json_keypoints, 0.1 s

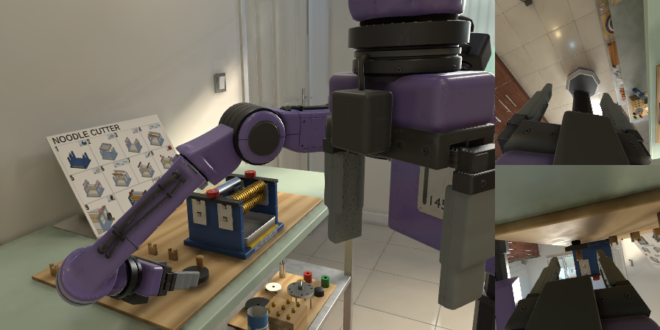R 480 -352 55, -78 -45 -44, 50 -86 0, 72. L 462 158 317, 0 0 -100, 0 -100 0, 94. Base. Camera 673 349 456, -44 -86 -26, -89 46 -4
{"right": {"points": [572.8, -297.1, 107.0, 456.5, -312.0, 54.6, 502.7, -391.2, 54.7]}, "left": {"points": [461.7, 158.0, 437.3, 461.7, 100.9, 317.3, 461.6, 214.9, 317.2]}, "base": [0.0, 0.0, 0.000]}

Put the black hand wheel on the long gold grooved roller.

{"right": {"points": [544.5, -309.9, 93.3, 427.9, -326.4, 40.8, 477.4, -406.7, 40.8]}, "left": {"points": [461.2, 157.7, 437.5, 461.3, 100.6, 317.6, 461.2, 214.6, 317.5]}}
